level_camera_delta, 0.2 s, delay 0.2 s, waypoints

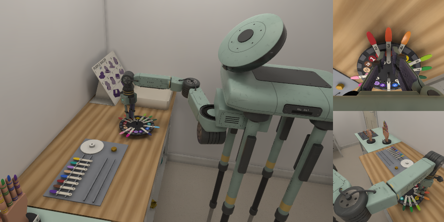R -175 796 1296, 3 100 -3, 75 0 66, 17. Base. Camera 853, 3 50 87, 100 -7 0

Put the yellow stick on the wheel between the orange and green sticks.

R470460450500487499500 B500500500
